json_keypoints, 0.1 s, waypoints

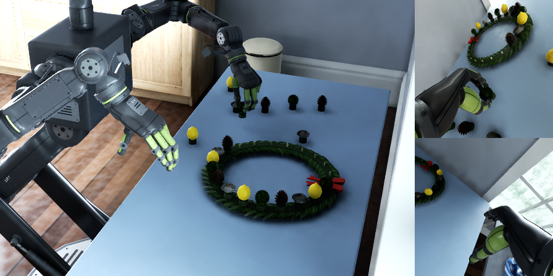R 381 -411 1076, 0 0 -100, 100 0 0, 96, tips 15 -12 123, 21 106 124, 4 106 125, -13 107 122, -28 104 102. L 399 304 856, 0 0 -100, -79 62 0, 27, tips 15 -27 124, 24 -69 125, 6 -69 125, -10 -41 57, -22 -41 52. Base. Camera 847 -1455 1775, -26 83 -50, 95 31 2
{"right": {"points": [381.4, -410.6, 1196.0, 323.1, -410.7, 1076.2, 439.1, -410.6, 1075.9], "thumb": [15.0, -12.0, 123.1], "index": [21.1, 105.7, 124.2], "middle": [4.0, 106.3, 125.3], "ring": [-12.5, 106.7, 121.6], "little": [-28.1, 104.4, 102.2]}, "left": {"points": [399.0, 304.4, 975.8, 380.4, 318.4, 855.7, 417.7, 289.3, 855.9], "thumb": [15.3, -26.7, 124.0], "index": [23.9, -69.2, 125.1], "middle": [5.8, -68.8, 124.8], "ring": [-9.7, -41.0, 57.2], "little": [-21.7, -41.4, 51.9]}, "base": [0.0, 0.0, 0.000]}

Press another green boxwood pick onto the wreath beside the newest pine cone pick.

{"right": {"points": [381.4, -410.8, 1196.0, 323.1, -410.9, 1076.1, 439.1, -410.8, 1075.8]}, "left": {"points": [400.9, 295.0, 1004.2, 388.2, 305.2, 884.2, 413.9, 284.7, 884.2], "thumb": [18.1, -52.7, 115.2], "index": [22.5, -56.5, 122.1], "middle": [6.2, -56.4, 119.6], "ring": [-9.8, -41.0, 57.0], "little": [-21.6, -42.1, 50.5]}, "base": [0.2, -0.1, 0.000]}
